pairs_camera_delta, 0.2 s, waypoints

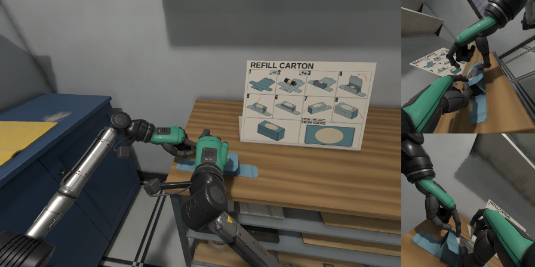R 18 59 488, 10 22 97, 9 -97 21, 35, tips 15 13 110, 15 81 111, 6 44 74, -10 40 66, -22 39 60. L -47 77 549, 40 69 60, -91 39 16, 0, tips 33 -78 95, 29 -112 121, 6 -41 64, -10 -38 59, -22 -37 55. Base. Camera 427, -2 -79 -61

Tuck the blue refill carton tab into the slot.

R: position x=+1 y=+2 z=+14 rotation rx=+0.0 ry=+0.4 rz=+0.3 grip=+1 thumb thumb_x=+0 thumb_y=+0 thumb_z=+0 index index_x=+0 index_y=+0 index_z=+0 middle middle_x=+0 middle_y=+0 middle_z=+0 ring ring_x=+0 ring_y=+0 ring_z=+1 little little_x=+0 little_y=+0 little_z=+0 | L: position x=-1 y=+5 z=+8 rotation rx=-0.3 ry=-1.5 rz=+1.7 thumb thumb_x=+0 thumb_y=-1 thumb_z=-1 index index_x=-4 index_y=+25 index_z=+6 middle middle_x=+0 middle_y=+0 middle_z=+0 ring ring_x=+0 ring_y=+0 ring_z=+0 little little_x=+0 little_y=+0 little_z=+0 | base forward=+0 left=+0 turn_left=+0.0
